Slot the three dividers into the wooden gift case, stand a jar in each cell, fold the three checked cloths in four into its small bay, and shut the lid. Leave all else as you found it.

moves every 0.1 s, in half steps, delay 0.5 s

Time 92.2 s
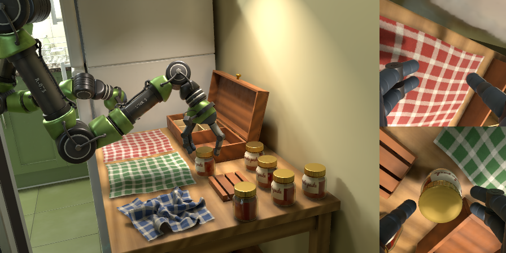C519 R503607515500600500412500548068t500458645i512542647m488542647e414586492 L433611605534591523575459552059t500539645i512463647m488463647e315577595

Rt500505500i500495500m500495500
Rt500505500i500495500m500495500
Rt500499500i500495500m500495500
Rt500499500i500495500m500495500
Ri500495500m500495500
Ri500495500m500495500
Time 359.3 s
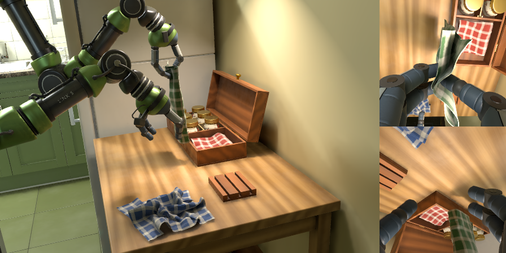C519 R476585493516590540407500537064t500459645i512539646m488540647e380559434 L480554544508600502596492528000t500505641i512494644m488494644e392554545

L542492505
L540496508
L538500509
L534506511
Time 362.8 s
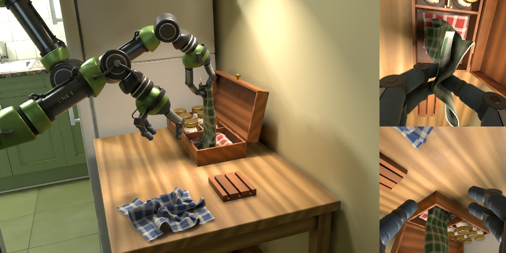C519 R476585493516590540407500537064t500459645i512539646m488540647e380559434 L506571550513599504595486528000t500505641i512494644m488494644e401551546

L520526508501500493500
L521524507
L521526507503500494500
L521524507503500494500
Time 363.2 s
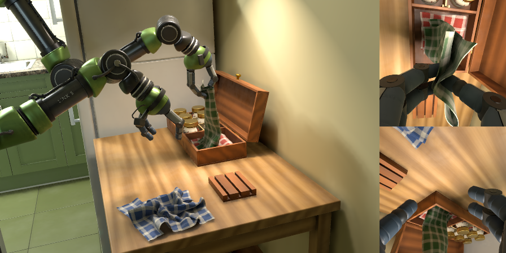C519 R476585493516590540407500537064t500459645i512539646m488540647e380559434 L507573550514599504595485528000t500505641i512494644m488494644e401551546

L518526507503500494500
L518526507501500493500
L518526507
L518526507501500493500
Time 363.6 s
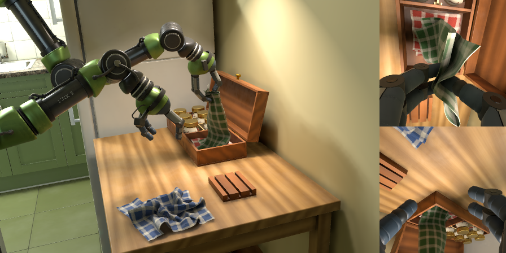C519 R476585493516590540407500537064t500459645i512539646m488540647e380559434 L511578551517598505594482527000t500505641i512494644m488494644e402551546

L520526505
L520526505503500494500
L520526505503500494500
L518524507501500493500
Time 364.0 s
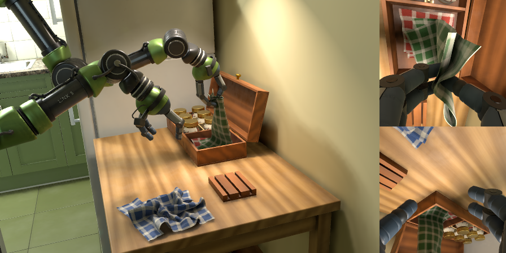C519 R476585493516590540407500537064t500459645i512539646m488540647e380559434 L515582552520598506594479527000t500505641i512494644m488494644e403550547

L516520507
L511516506
hold
L503504500
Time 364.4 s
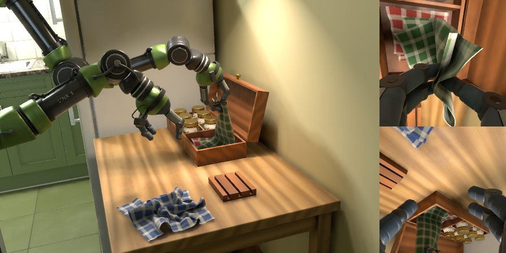C519 R476585493516590540407500537064t500459645i512539646m488540647e380559434 L518587553523597507593476527000t500505641i512494644m488494644e403550547

hold
hold
hold
L494496500
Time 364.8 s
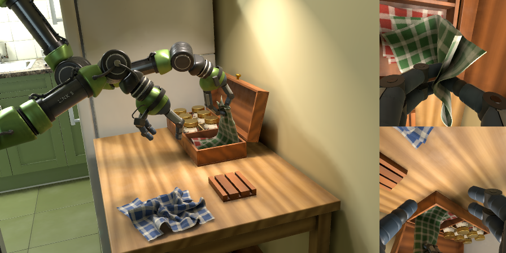C519 R476585493516590540407500537064t500459645i512539646m488540647e380559434 L522591555526596508592473527000t500505641i512494644m488494644e405549547

L490490499
L486480497500500503500
L482472496499500504500
L479466496497500506500
L476462496497500506500
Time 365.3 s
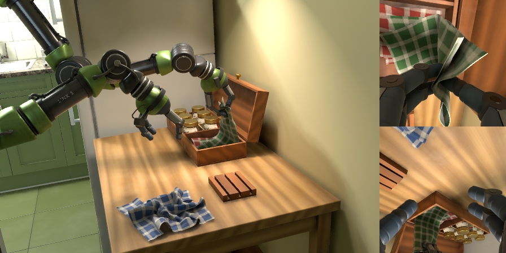C519 R476585493516590540407500537064t500459645i512539646m488540647e380559434 L522591555526596508592473527000t500505641i512494644m488494644e405549547

L474460495499500507500
L474458495499500507500
L474458495
L477458495499500504500
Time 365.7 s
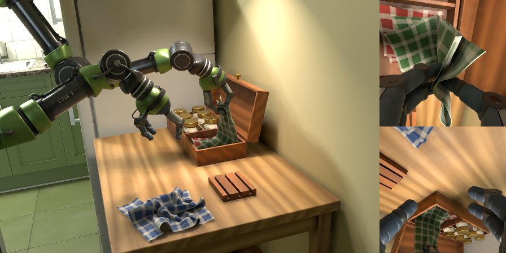C519 R476585493516590540407500537064t500459645i512539646m488540647e380559434 L521589554525597507593474527000t500505641i512494644m488494644e404549547

L479458496499500504500
L482456496499500504500
L483454497499500504500
L483454497
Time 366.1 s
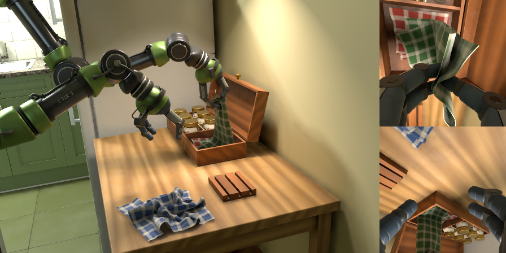C519 R476585493516590540407500537064t500459645i512539646m488540647e380559434 L517583553522597506594477527000t500505641i512494644m488494644e403550547

L484456499499500504500
L484456499
L489456500
L492458500500500503500
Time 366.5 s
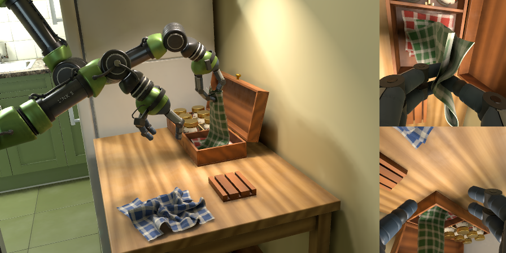C519 R476585493516590540407500537064t500459645i512539646m488540647e380559434 L514576553519598506594480527000t500505641i512494644m488494644e403550547

L499458501
L503458503
L506458506
L506460506
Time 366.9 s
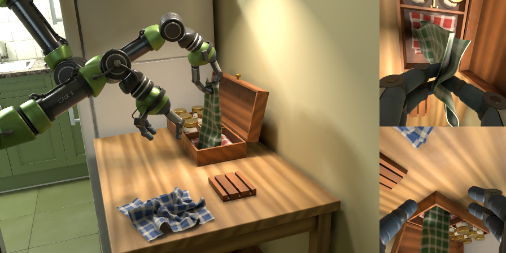C519 R476585493516590540407500537064t500459645i512539646m488540647e380559434 L511569552517598505594482527000t500505641i512494644m488494644e404549547

L507466507
L511470506
L517480508
L523488508500500497500
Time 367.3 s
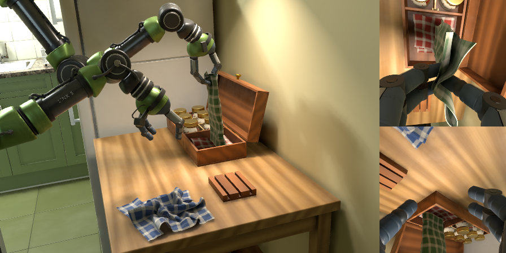C519 R476585493516590540407500537064t500459645i512539646m488540647e380559434 L511562552516599505595483527000t500505641i512494644m488494644e407548547

L526494508
L526498508
L526498508
L526498508
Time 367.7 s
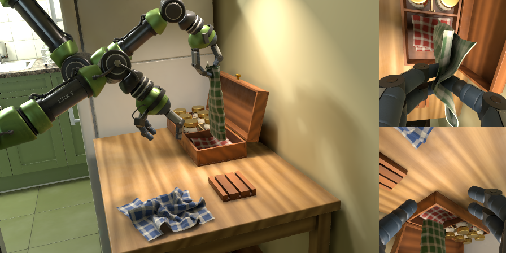C519 R476585493516590540407500537064t500459645i512539646m488540647e380559434 L512557553516599505595483527000t500505641i512494644m488494644e411546547

L521498507500500497500
L514498505
hold
hold
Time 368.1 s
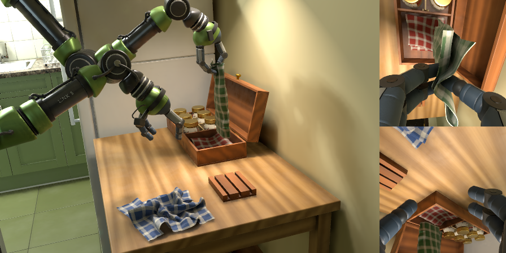C519 R476585493516590540407500537064t500459645i512539646m488540647e380559434 L517555555517598505595482527000t500505641i512494644m488494644e414544547

hold
hold
hold
hold
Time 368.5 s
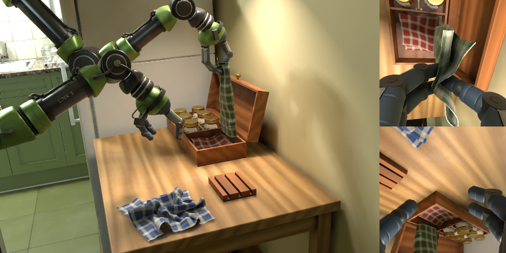C519 R476585493516590540407500537064t500459645i512539646m488540647e380559434 L521555556518598505594482527000t500505641i512494644m488494644e416542548

hold
hold
hold
hold
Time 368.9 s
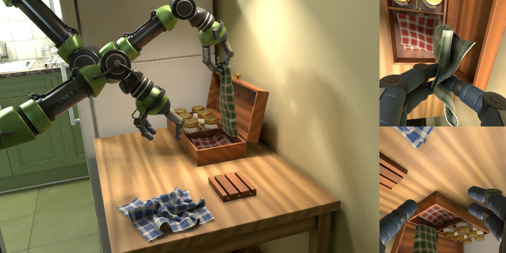C519 R476585493516590540407500537064t500459645i512539646m488540647e380559434 L521555556518598505594481527000t500505641i512494644m488494644e417542548

hold
hold
L497500500
L497504500
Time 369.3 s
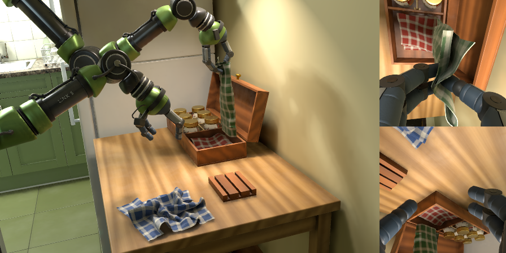C519 R476585493516590540407500537064t500459645i512539646m488540647e380559434 L521555556518598505594481527000t500505641i512494644m488494644e417542548

L497508500
L497516500
L496522499
L494526500
L493526499
L489524497
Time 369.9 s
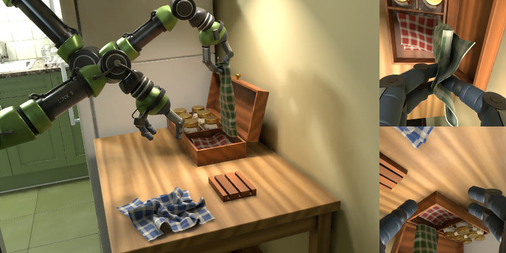C519 R476585493516590540407500537064t500459645i512539646m488540647e380559434 L521555556518598505594481527000t500505641i512494644m488494644e416542548

L484522496
L483520495
L482518496
L479518496
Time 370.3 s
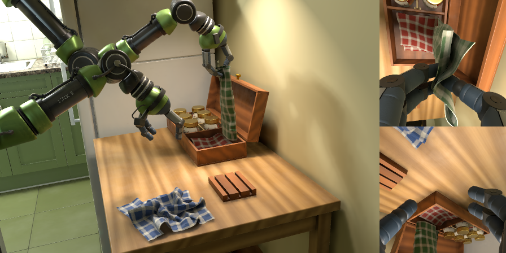C519 R476585493516590540407500537064t500459645i512539646m488540647e380559434 L521559556518598505594481527000t500505641i512494644m488494644e415543548

L477518495
L476518493
L476520493
L477518495
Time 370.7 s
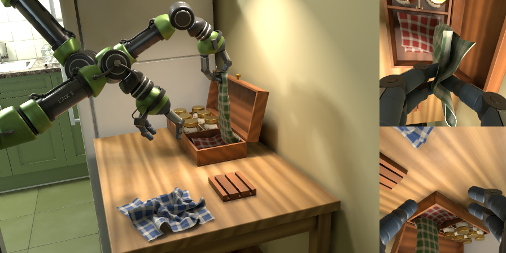C519 R476585493516590540407500537064t500459645i512539646m488540647e380559434 L519563555518598505594481527000t500505641i512494644m488494644e412545548

L477520495
L479520493
L477520492
L477524492
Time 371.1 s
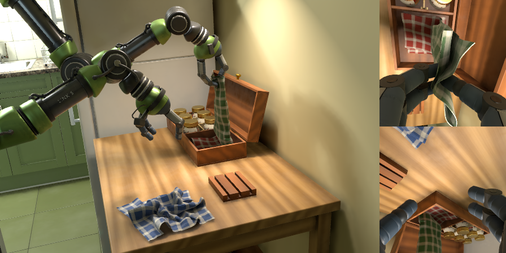C519 R476585493516590540407500537064t500459645i512539646m488540647e380559434 L516566555518598505594481527000t500505641i512494644m488494644e409547547

L476526493
L477526495
L476528493
L477526495
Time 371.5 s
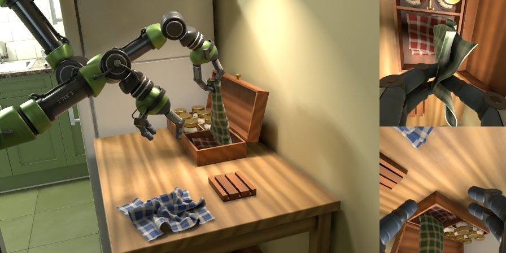C519 R476585493516590540407500537064t500459645i512539646m488540647e380559434 L513569554518598505594481527000t500505641i512494644m488494644e405549547

L477528495
L477526495
L477526495
L477528495
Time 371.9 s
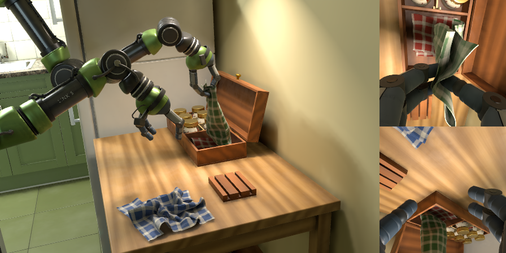C519 R476585493516590540407500537064t500459645i512539646m488540647e380559434 L509574553518598505594481527000t500505641i512494644m488494644e401551547

L479528493
L479530493501500501500
L479528493500500503500
L480528495
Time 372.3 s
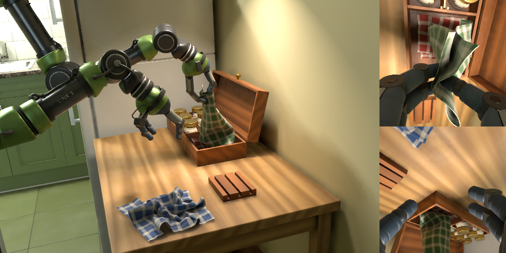C519 R476585493516590540407500537064t500459645i512539646m488540647e380559434 L506578552518598505594481527000t500505641i512494644m488494644e396553547

L480528495
L479530493
L480528495
L482524496
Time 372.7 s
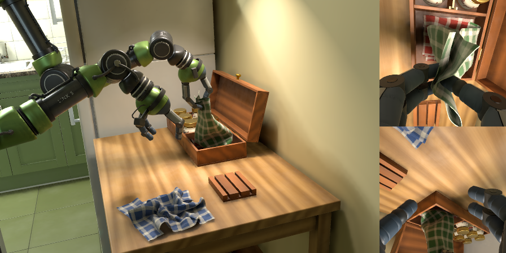C519 R476585493516590540407500537064t500459645i512539646m488540647e380559434 L502583551518598505594481527000t500505641i512494644m488494644e392555546

L486518497
L490510499499498501500
hold
hold
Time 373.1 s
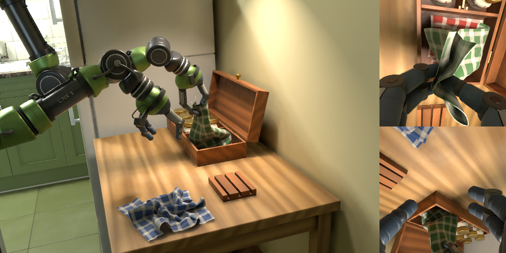C519 R476585493516590540407500537064t500459645i512539646m488540647e380559434 L499588550517598505595482527000t500505641i512494644m488494644e389556546

L497498500500500500500
hold
hold
L501494501
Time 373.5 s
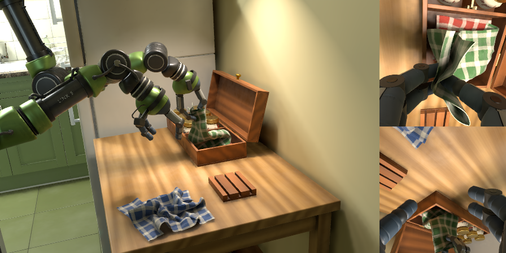C519 R476585493516590540407500537064t500459645i512539646m488540647e380559434 L497592549517598505595482527000t500505641i512494644m488494644e386556546

L506488503499500501500
L513478504499500504500
L517468505
L520462508497500506500
L520460508497500506500
L521460510497500506500
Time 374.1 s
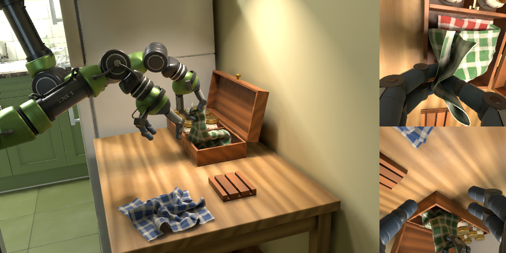C519 R476585493516590540407500537064t500459645i512539646m488540647e380559434 L497592549517599505594483528000t500505641i512494644m488494644e386556546

L521460510497500506500
L521460510496500507500
L524460510
L524462510496500507500
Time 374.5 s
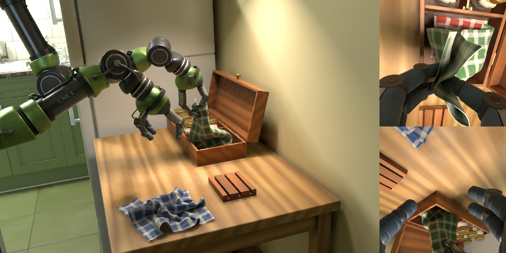C519 R476585493516590540407500537064t500459645i512539646m488540647e380559434 L499588550514599504595485528000t500505641i512494644m488494644e391555546

L524462510496500507500
L526460511496500507500
L526462511496500507500
L526460511497500506500
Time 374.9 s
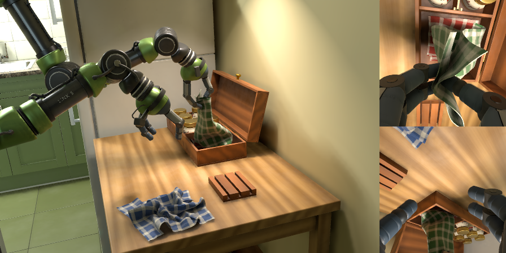C519 R476585493516590540407500537064t500459645i512539646m488540647e380559434 L504581552510599502595490528000t500505641i512494644m488494644e399552547

L526462511496502507500
L524462510497502506500
L526464511496500507500
L524464510496500507500
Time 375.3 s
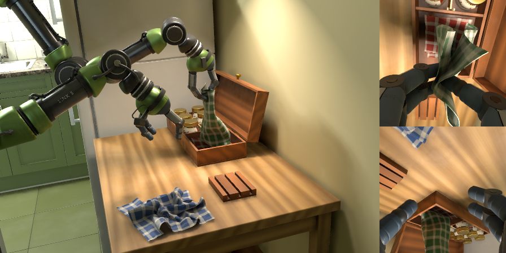C519 R476585493516590540407500537064t500459645i512539646m488540647e380559434 L507575553507600500596494529000t500505641i512494644m488494644e405549548

L526466511497500509500
L526468511497500509500
L527470510497500509500
L526472508497500509500
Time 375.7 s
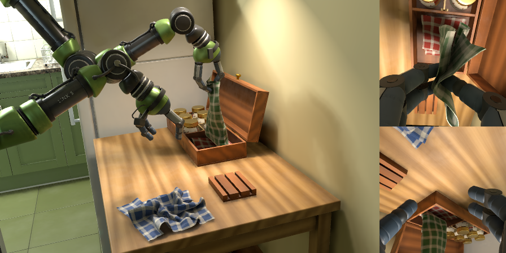C519 R476585493516590540407500537064t500459645i512539646m488540647e380559434 L512569555503600498596498528000t500505641i512494644m488494644e413545549

L527474507497500509500
L526480508499500507500
L526486508499500507500
L518492507
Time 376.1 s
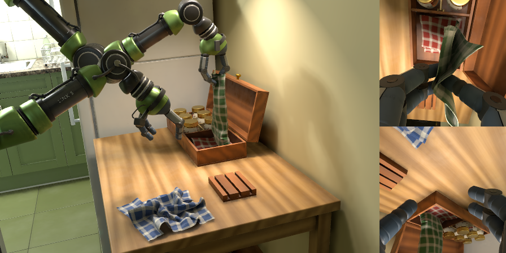C519 R476585493516590540407500537064t500459645i512539646m488540647e380559434 L516564556498600496596503528000t500505641i512494644m488494644e420539550

L514494505
hold
hold
hold
